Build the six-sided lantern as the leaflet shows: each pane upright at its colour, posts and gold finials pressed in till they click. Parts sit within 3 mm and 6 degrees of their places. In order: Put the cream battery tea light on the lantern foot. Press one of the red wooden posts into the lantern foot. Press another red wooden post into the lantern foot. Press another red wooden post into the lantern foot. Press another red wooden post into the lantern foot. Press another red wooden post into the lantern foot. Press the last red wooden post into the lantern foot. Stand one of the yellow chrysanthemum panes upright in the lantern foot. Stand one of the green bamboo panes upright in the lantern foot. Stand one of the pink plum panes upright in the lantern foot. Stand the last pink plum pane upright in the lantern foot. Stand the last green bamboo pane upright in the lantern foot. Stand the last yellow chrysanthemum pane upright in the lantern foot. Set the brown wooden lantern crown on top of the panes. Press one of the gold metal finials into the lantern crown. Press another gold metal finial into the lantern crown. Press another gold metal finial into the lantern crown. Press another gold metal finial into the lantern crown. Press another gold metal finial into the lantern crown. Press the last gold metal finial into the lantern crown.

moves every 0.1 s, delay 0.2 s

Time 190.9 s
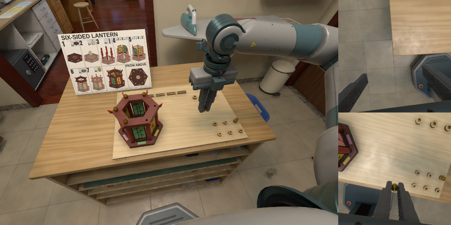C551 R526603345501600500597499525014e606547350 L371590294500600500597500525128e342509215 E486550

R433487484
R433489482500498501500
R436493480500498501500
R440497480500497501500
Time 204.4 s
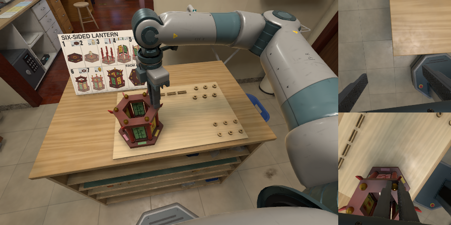C551 R487603350500600500553500415015e571544361 L371590294500600500597500525128e343509215 E486550

R502499499
R502500499500500500519
hold
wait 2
R502498500
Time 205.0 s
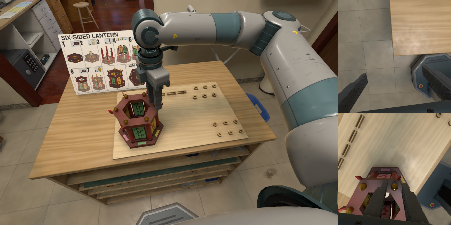C551 R487604350500600500553500415033e571544361 L371590294500600500597500525128e343509215 E486550

R511488500
R522476501500500500516
R534465501
R540459502
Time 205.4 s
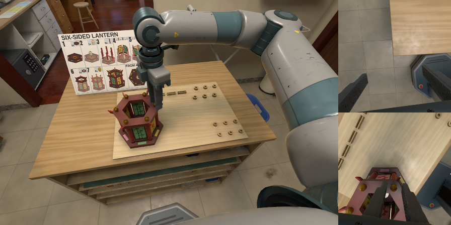C551 R490600350500600500553500415045e574542360 L371590294500600500597500525128e343509215 E486550

R544456502
R544457502
R541462502e538469483
R536468501e534470483
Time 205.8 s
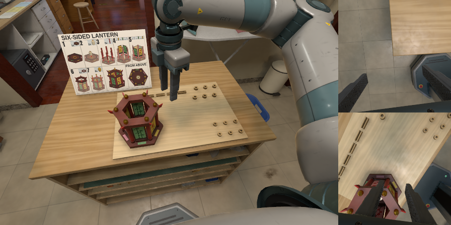C551 R501588351499600500553501415049e583537358 L371590294500600500597500525128e342509215 E486550

R528479501
R520488500
R512496500
hold
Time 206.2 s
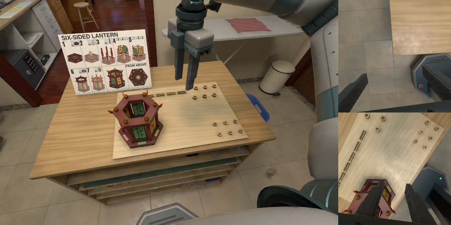C551 R512578352500600500553501415049e595528353 L371590294500600500597500525128e342510215 E486550

hold
hold
hold
hold
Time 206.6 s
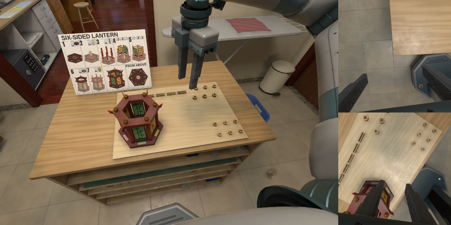C551 R514578352500600500553500415049e598528351 L371590294500600500597500525128e342509215 E486550

hold
hold
hold
hold
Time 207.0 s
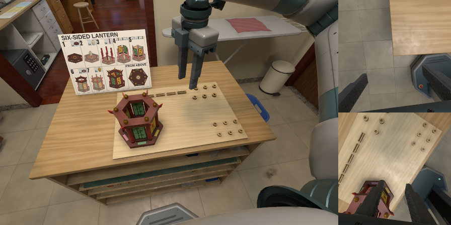C551 R514578352500600500553500415049e598528351 L371590294500600500597500525128e342509215 E486550

hold
hold
hold
hold
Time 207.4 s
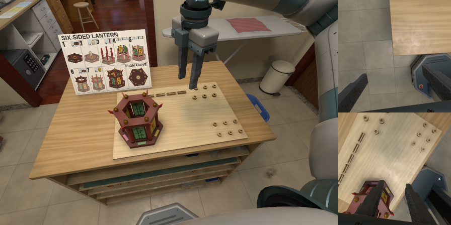C551 R514578352500600500553500415049e598528351 L371590294500600500597500525128e342509215 E486550

done
